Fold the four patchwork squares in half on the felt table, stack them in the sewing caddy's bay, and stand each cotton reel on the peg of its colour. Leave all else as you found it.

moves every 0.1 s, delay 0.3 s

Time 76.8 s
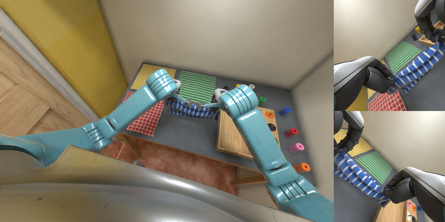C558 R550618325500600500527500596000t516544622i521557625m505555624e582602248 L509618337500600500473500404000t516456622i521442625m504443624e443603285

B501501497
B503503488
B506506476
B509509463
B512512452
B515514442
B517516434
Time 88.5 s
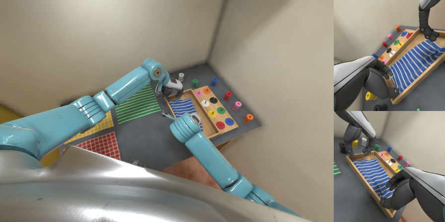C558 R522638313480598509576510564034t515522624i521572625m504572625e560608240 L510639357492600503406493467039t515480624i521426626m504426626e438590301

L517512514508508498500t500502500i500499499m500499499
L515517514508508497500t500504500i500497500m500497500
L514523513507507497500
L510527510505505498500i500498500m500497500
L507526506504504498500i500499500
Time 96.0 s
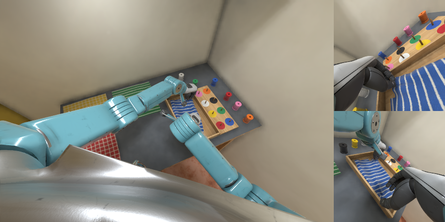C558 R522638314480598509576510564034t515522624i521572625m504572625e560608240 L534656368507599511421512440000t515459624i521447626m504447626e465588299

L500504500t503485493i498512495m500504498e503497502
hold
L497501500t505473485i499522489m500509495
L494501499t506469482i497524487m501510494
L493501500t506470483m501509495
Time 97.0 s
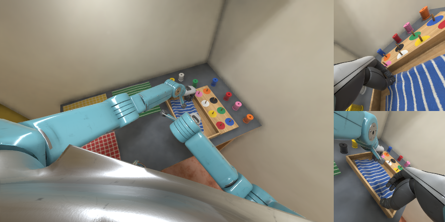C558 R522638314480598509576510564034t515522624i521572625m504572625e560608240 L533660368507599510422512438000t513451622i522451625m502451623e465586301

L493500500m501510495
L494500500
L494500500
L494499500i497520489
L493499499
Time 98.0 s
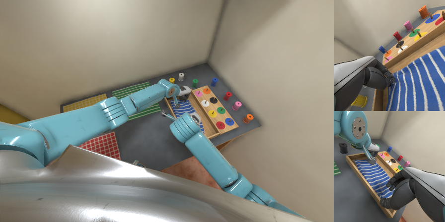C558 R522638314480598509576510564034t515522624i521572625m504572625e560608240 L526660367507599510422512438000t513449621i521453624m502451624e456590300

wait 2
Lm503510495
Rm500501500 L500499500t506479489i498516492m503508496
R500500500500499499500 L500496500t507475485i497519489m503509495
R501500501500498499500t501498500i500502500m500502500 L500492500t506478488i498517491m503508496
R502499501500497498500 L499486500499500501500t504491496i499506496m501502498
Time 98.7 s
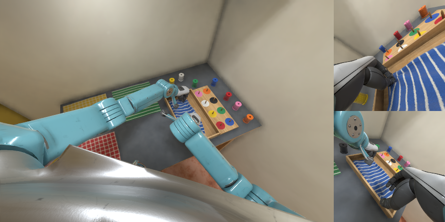C558 R522638314480598509576510564034t515522624i521572625m504572625e560608240 L524660367507599510422512438000t513449621i521453624m502451624e455591300

R503498501499495498500t500497500i500503500m500502500 L499482500t502507501i500494500m500496500
R503498502499494497500 L499480500499500501500t502517503i501486502m499490501
R505499503499493497500t500497500i500502500m500502500 L497480498498499502500t502514503i500492501m500494501
R506499504499493497500m500502500 L494480497498497502500t502518504i500490501m500490501
R507498505499493497500t500497500i500502500m500503500 L491482495498496501500t501508501i499497500m500496500
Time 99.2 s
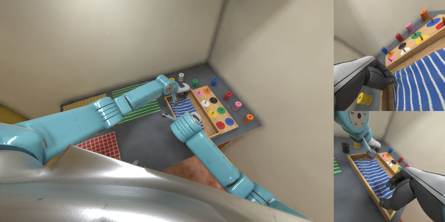C558 R523638314482598507572508569039t515520624i521574625m504574625e561608241 L524653367507599509422511438000t513450621i522449624m504448624e452591301

R507497506500493497500t500498500m500502500 L489484493498495501500t500510500i499492500m500492500
R508497506500492497500t500498500i500502500m500502500 L486485491497493501500t500504500i500496500m500497500
R509497507500492497500 L485486490497492501500t500508500i500492500m500493500e481503497
R510497508499491497500t500498500i500502500m500502500 L484487489497492501500t500503500i500497500m500497500e481503496
R512498508499491497500i500502500 L482489488498492501500t500508500i500492500m500492500e482504494
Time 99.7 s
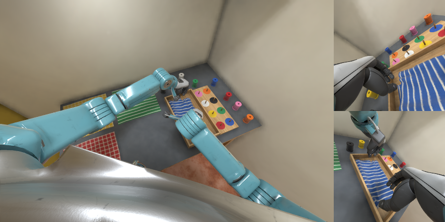C558 R527637316487599504563505577045t515517624i521577625m504577625e565607243 L520644364504600506426507433018t515469624i521437625m504437625e445591300

R514498509500490497500t500497500i500503500m500503500 L481490487498491501500t500504500i500497500m500497500
R516498511500490496500 L480492486498491501500t500508500i500492500m500492500
R519498513500489496500t500496500i500503500m500503500 L477493485498490501500t500504500i500497500m500497500
R523498514499488496500 L474494484499489501500t500508500i500492500m500492500
R524498514499487497500t500497500i500503500m500503500 L474495483499489501500t500503500i500497500m500497500
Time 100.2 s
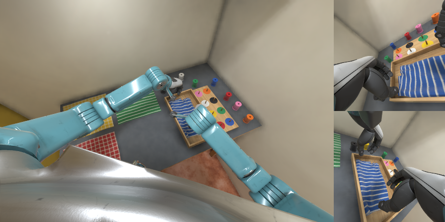C558 R533636320492600501550502587051t515514624i521580625m504580625e572605246 L511637358502600502438503422033t515477624i521429625m504429625e436593297

R522498513500488497500 L476496484499490501500t500508500i500492500m500492500
R518498511501491498500t500498500i500502500 L480497487499492501500t500503500i500497500m500497500
R512499507500494498500 L486499491499494500500t500507500i500494500m500494500
R506500504500497499500e508495503 L493500495
R502500502
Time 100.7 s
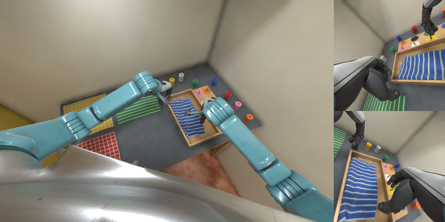C558 R544634327499600500530500595058t515510624i521583625m504584625e583601248 L498635350500600501453501412050t515486624i521420625m504420625e425596290

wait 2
L500500500
hold
L500499500
R500499500e501505502 Le499504504
Re502510504 Le499509506
Re502514506 Le500514507
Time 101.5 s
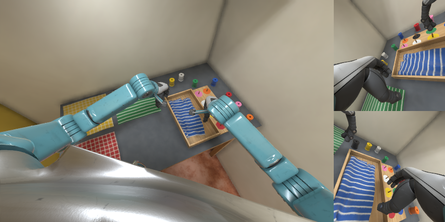C558 R547634329500600500527500596059t515509624i521584625m504584625e586599249 L495634348500600500456500410060t515491624i521416625m504416625e423597288

Re502515507 L500498501e500515508
Re502517509 Le501516509
Re501517509 Le501517509
Re501517509 Le502516509
Re501515509 L500500500e502515509
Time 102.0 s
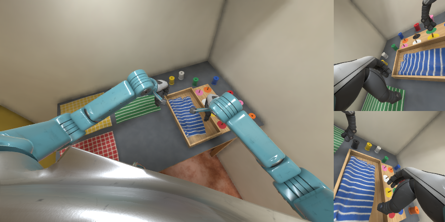C558 R546628327500600500527500596059t515509624i521584625m504584625e587598250 L495628346500600500456500410060t515491624i521416625m504416625e422596289

R500501500e501513508 Le502513508
Re500510507 L500501500e502510507
Le501506504
hold
hold
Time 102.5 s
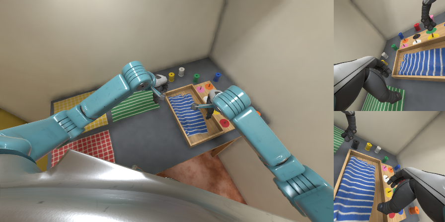C558 R545619325500600500527500596059t515509624i521584625m504584625e587597251 L494619343500600500456500410060t515491624i521416625m504416625e421594290

hold
hold
L504501502t500499500i500501500m500501500
L509501504500502501500t500497500i500503500m500503500
L518501508499505501500t501493500m500502500
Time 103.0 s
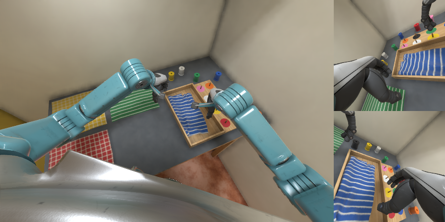C558 R545617324500600500527500596059t515509624i521584625m504584625e587597252 L494617343500600500456500410060t515491624i521416625m504416625e421594291

L525503512498507501500t500497500m500502500
L529505515498508501500t500498500i500502500
L530507515499509501500t501489499i500508499m500505499
L529509514499509501500t500498500i500502500m500502500
L528511513498510501500t500496500i500505500m500505500
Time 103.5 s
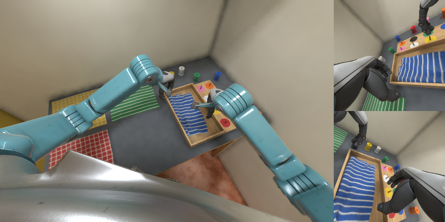C558 R545617324500600500527500596059t515509624i521584625m504584625e587597252 L502618347499600498450498413053t515486624i521419625m504418625e427593294

L527513513498510501500t499498500i500504500m500504500
L525514512498510502500i500505500m500505500
L524514510498511502500t500497500i500505500m500505500
L523515510498512502500t500497500i500504500m500505500
L522519509498512502500i500504500m500505500
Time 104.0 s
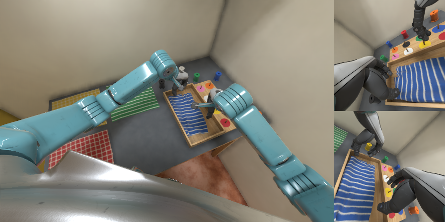C558 R545617324500600500527500596059t515509624i521584625m504584625e586597252 L516623354495600495436493424040t515480624i521426625m504424625e441590301

L520522509497512503500t500497500i500504500m500505500
L515524506498510502500t500497500i500504500m500505500
L509524504499506501500t500497500
L503520502t500497500i500502500
L501513501t500497500
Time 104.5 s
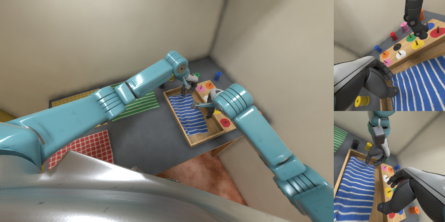C558 R545617324500600500527500596059t515509624i521584625m504584625e586597252 L528633359489599492422486440030t515477624i521432625m504432625e455584305

L501509500t500493499i500505499m500502499
L501507500t500499500i500501500m500501500
L500505500t500497500i500503500m500501500
L499503500t501492498i500505499m500503500
L497501500
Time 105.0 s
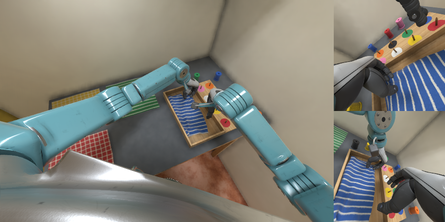C558 R545617324500600500527500596059t515509624i521584625m504584625e587597252 L529641359488599491420486442020t515471624i521437625m504435625e460583304

L494500499t500495499
L494500499t500500501i499500500
L494500499t499508502i500493501m500497500
L494500500m500497501
L493500500m500497501
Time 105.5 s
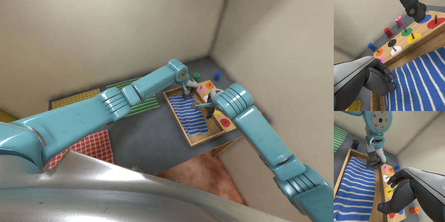C558 R545617324500600500527500596059t515509624i521584625m504584625e586597252 L528642359488599492420486442009t516464622i521442624m504438625e460584304

L494500499
L494500499i500499501
L493500500
L493500500
L494501499
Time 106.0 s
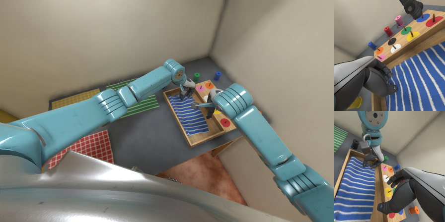C558 R545617324500600500527500596059t515509624i521584625m504584625e587597252 L525642359489599492420486442021t515471624i521435625m504435625e456585304

L494501499
L493501499
L493501499
L494500499
L494500499
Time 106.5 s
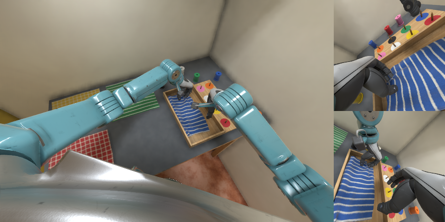C558 R545617324500600500527500596059t515509624i521584625m504584625e586597252 L521642359489599492420486442022t515472624i521435626m504435625e453586303

L493500500
L494500500
L494500500
L494500499i500500499
hold
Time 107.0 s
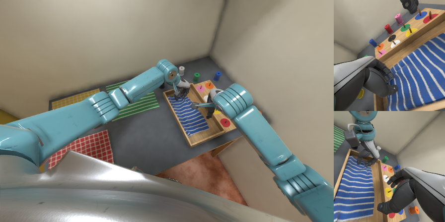C558 R545617324500600500527500596059t515509624i521584625m504584625e587597252 L518641358489599492420486442022t515472624i521435626m504435625e449587303

hold
hold
L500501500503500496500i500500501
L498502499506500492500
L497503499507500490500
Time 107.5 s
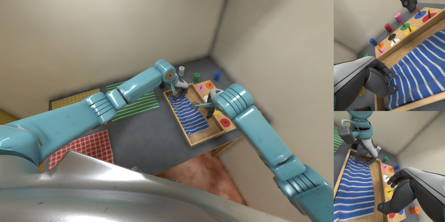C558 R545617324500600500527500596059t515509624i521584625m504584625e587597252 L516642358488599491420486442022t515472624i521435625m504435625e447588302

L498503499507500490500
L502502500
L504502501502500498500
L506503502
L506503502
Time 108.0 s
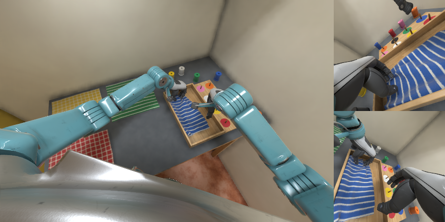C558 R545617324500600500527500596059t515509624i521584625m504584625e587597252 L516642358502600502419503442022t515472624i521435626m504435625e441592298

L506503502
L506503502
L506503502
L507503502t501499501
L507503502
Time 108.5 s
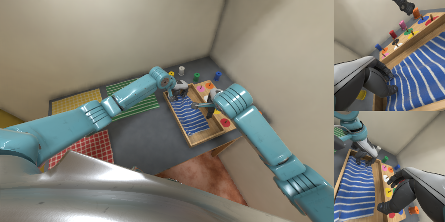C558 R545617324500600500527500596059t515509624i521584625m504584625e587597252 L519642359503600503419504442023t515472624i521435626m504435625e443592298

L506503502
L505503502t501498500
L506504501
L506504501
L506504501t502497500
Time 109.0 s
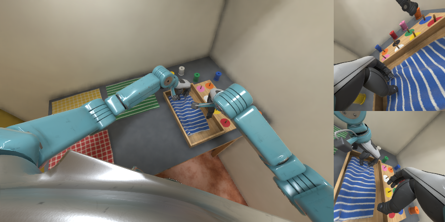C558 R545617324500600500527500596059t515509624i521584625m504584625e587597252 L522642360503600502419504442023t515473625i521435626m504435625e446591299

L506503502t502498499
L506503502t502498499
hold
hold
hold
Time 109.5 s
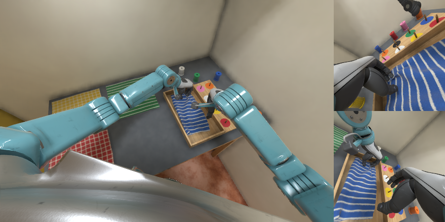C558 R545617324500600500527500596059t515509624i521584625m504584625e587597252 L525642361503600502419504442021t515471625i521435626m504435625e449590300

L500497500t501501500i500499500m500499500
L500491500t501503500i500497500m500497500
L499480499500499500500t500504500m500497500
L496471497500498500500
L488467493500494500500t499505501i500496500m500496500e481499503
L479468488499489500500t499503501i500498500m500498500
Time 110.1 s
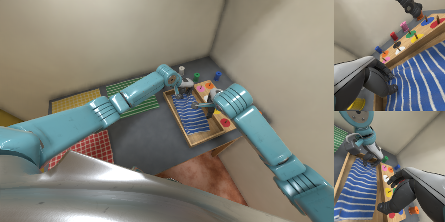C558 R545617324500600500527500596059t515509624i521584625m504584625e586597252 L525640361503600502419504442023t516471624i521434626m504434625e449590300

L472472483499486500500t499505500i500495500m500495500
L469476482499485501500t499501500i500499500m500499500
L470482482499485501500t500506500i500494500m500494500
L471487484499486501500t500501500i500499500m500499500
L472491484499488501500t500506500i500494500m500494500
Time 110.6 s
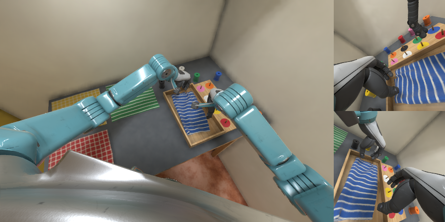C558 R545617324500600500527500596059t515509624i521584625m504584625e587597252 L518625357503600503428504431033t515477625i521430626m504429626e439591300

L472493484498488501500t500501500i500499500m500499500
L473495484498489501500t500506500i500494500m500494500
L475497486499490501500t500501500i500499500m500499500
L482498489499493501500t500506500i500494500m500494500
L488499493499495501500t500506500i500494500m500494500
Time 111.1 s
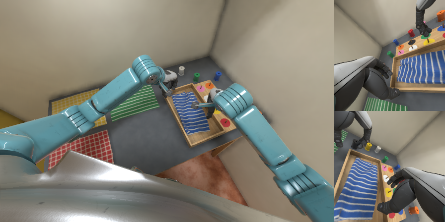C558 R545617324500600500527500596059t515509624i521584625m504584625e587597252 L502618348501600502447502416044t515483625i521424626m504423626e428594294

hold
hold
hold
hold
L500500501500502500500
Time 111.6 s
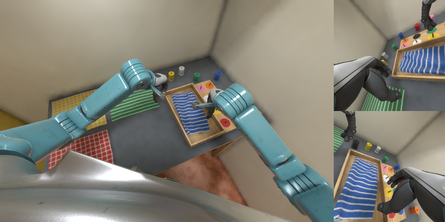C558 R545617324500600500527500596059t515509624i521584625m504584625e587597252 L494617343500600500457500410058t515489625i521417626m504416626e423595290

L501501502500503500500i500501500m500501500
L503501503500506500500
L505501504500509500500t500499500i500502500m500502500
L506502506500512500500t500495500
L508504508501514499500t500499500m500502500
L510506508500514499500t500496499i500503499m500502499
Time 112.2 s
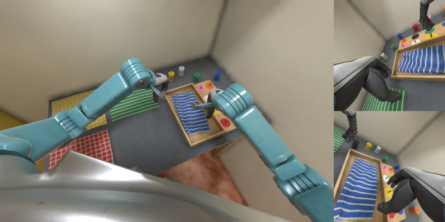C558 R545617324500600500527500596059t515509624i521584625m504584625e587597252 L495617343500600500453500412059t515490625i521416626m504416626e422595291

L511507508500514500500t501490499i500508499m500505499
L512507508500514500500t500499500i500501500m500502500
L512509508501514499500t500494500i500504500m500504500
L512510508501514499500t500503500i500498500m500500501
L513511507500513499500t500501500i500501500m500501500
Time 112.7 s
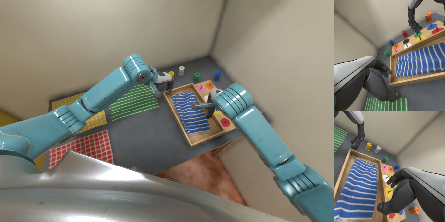C558 R545617324500600500527500596059t515509624i521584625m504584625e587597252 L499619347500600500433500425050t515485624i521421625m504419625e423592294

L514511507500513500500i500499500
L514513507500513500500t500499500
L515515507500514500500t500499500i500501500m500501500
L516518507500514500500t500498500i500502500m500502500
L518521507500512500500t500495500i500503500
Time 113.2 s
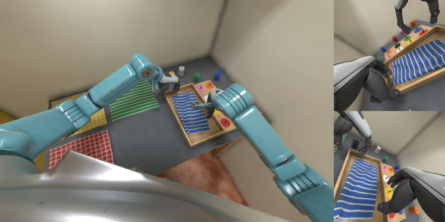C558 R545617324500600500527500596059t515509624i521584625m504584625e586597252 L505625351501600501417501444047t515484624i521422625m504422625e427590298

L517523507500510500500t500498500i500502500m500502500
L512522505500506499500t500495500i500503500m500502500
L507517503t501488498i500508499m500505499
L503512501t500499500i500501500m500501500
L502507501t500494499i500505500m500503500
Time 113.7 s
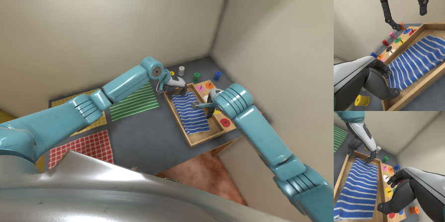C558 R545617324500600500527500596059t515509624i521584625m504584625e586597252 L514635355501600500407500464042t515481624i521424625m504424625e437588302

L502506501t499505501i500499501
L502506501
L501506500
L500504500i500499500
L500502500
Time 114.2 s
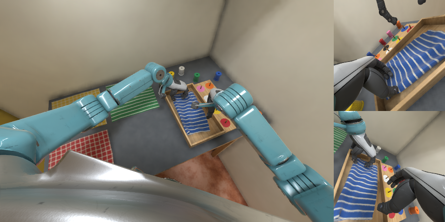C558 R545617324500600500527500596059t515509624i521584625m504584625e586597252 L516641356501600500406501466031t516474624i521430625m504428625e440589301

Lt500498500i500502500m500502500
Lt501494499i500505499
Lt501487497i500509498m500503499
Lt501483496i500511497m500504499
Lt501485497i499510498m500505499
Lt501486496i499510498m500506499
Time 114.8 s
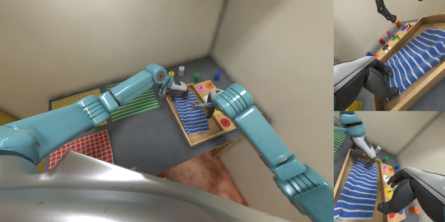C558 R545617324500600500527500596059t515509624i521584625m504584625e587597252 L517642356502600500406501466032t515477624i521430626m504430625e441589301

Lt501487495i499509497m500507498
Lt501491497m500506499
Lt501494498i500506498
Li500506499
Lt501491497i500509498m500503500
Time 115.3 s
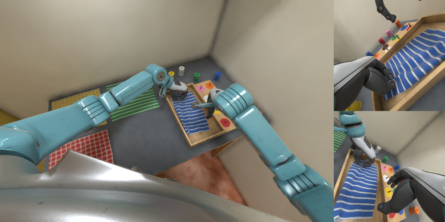C558 R545617324500600500527500596059t515509624i521584625m504584625e587597252 L517642356502600500406501466002t516457620i520443623m504437623e441590301

Lt501489496i500511497m500504500
Lt502484494i500514495m501505499
Lt502481492i499516494m501507498
Lt502478490i499518492m501508497
Lt503476488i499521491m500509496
Lt503475487i499522490m500510496
Lt502474486
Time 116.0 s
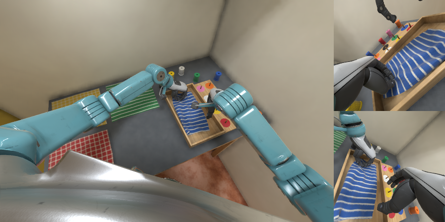C558 R545617324500600500527500596059t515509624i521584625m504584625e587597252 L517642356502600500406502466000t517457621i521443624m505442624e441589301

Li501523489
Lt503473486m500509496
hold
Li500524489m501510496
Lt503473485
Lm501510495
Lt502472485i499525488
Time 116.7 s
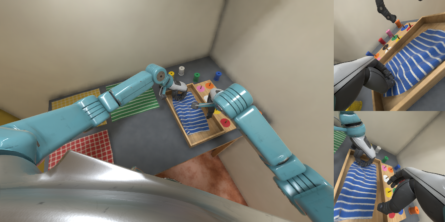C558 R545617324500600500527500596059t515509624i521584625m504584625e586597252 L517642356502600500406502466000t517456621i519443625m504444624e441590301

Lt502472485
hold
hold
L500501500
L499499500
L499496500i498526488
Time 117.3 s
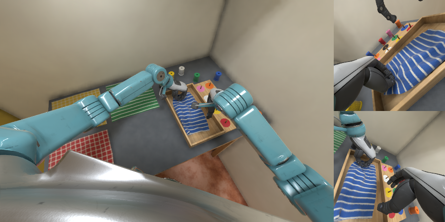C558 R545617324500600500527500596059t515509624i521584625m504584625e587597252 L517642356502600500406502466000t518455622i521443625m504448623e441589301

L498493500500500501500
L498491500
L497491500t502472484m500505498
L496493500500500501500i496527487
L495494499
L494494499499500502500
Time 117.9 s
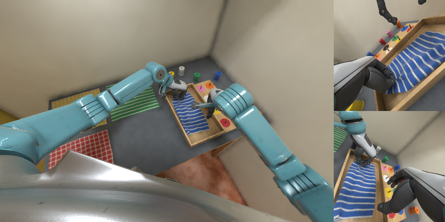C558 R545617324500600500527500596059t515509624i521584625m504584625e587597252 L516640356501600500406501466000t518455622i523443626m504451621e440589301

L492495499m501504498
L491496499499501502500
L490498499499500503500
L492499500499500504500t502472485
L495502501498500504500m500505498
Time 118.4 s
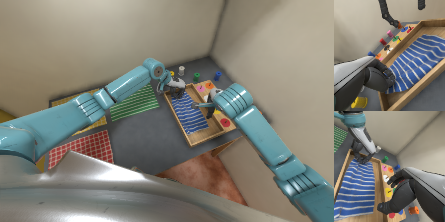C558 R545617324500600500527500596059t515509624i521584625m504584625e586597252 L513636356498600499406498466000t518454621i523443626m504452621e437588302

L498506501498500505500
L500508501499500505500t502472484i496528486
L501509501499500503500i496529486
L502508501
L502505501500500501500
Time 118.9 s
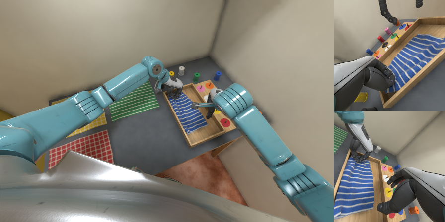C558 R545617324500600500527500596059t515509624i521584625m504584625e587597252 L509637355492600497406491466000t518453622i523442627m505451622e437587303

L502503501
hold
hold
hold
L502502500501500498500
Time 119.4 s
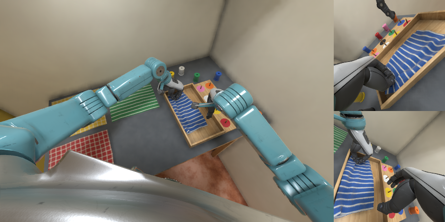C558 R545617324500600500527500596059t515509624i521584625m504584625e586597252 L510640356488599496407488466000t518453622i522442627m504451622e440587304

L503505500501500496500
L502506500501500495500
L502505500502500495500
L503504499502500496500
L504504498m500506497
L505504497
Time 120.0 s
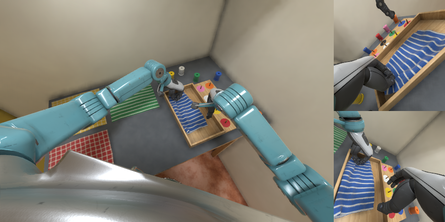C558 R545617324500600500527500596059t515509624i521584625m504584625e586597252 L511641356493600497406492466000t518453622i522442627m504451622e440588303

L506504496
L506504496
L506504496
L505504497
L505504497
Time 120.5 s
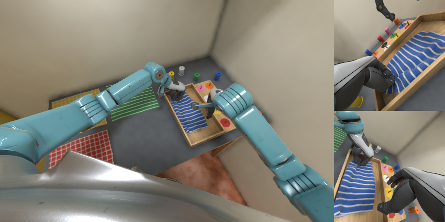C558 R545617324500600500527500596059t515509624i521584625m504584625e587597252 L514642356497600499406497466000t517453622i522443627m503452622e440589302

L503503497t501480490i498522490m501502499
L501501498t499496498i499511495m501496501
L500500499t499511502i500499498m500488503
L500498500500500500500t498510503i502502499m500491504
L500496500t497518503i500497499m500485504
